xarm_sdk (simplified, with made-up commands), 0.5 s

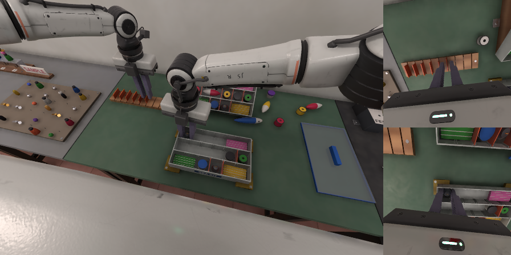R 402 90 19, 0 0 -100, -9 -100 0, 24. L 537 290 42, 0 0 -100, 1 -100 0, 17. Base. Camera 139 15 484, 54 12 -84, 22 -98 0
right.set_servo_cartesian([401.8, 90.3, 18.9, 179.8, 0.0, -5.3])
right.set_gripper_position(160)
left.set_servo_cartesian([537.1, 290.4, 41.8, 179.8, 0.0, 0.4])
left.set_gripper_position(116)
base.move(0.0, 0.0, 0.0)

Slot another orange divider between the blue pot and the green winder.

right.set_servo_cartesian([401.7, 90.3, 19.2, 179.8, 0.0, -5.3])
right.set_gripper_position(260)
left.set_servo_cartesian([536.9, 290.5, 41.9, 179.8, 0.0, 0.4])
left.set_gripper_position(3)
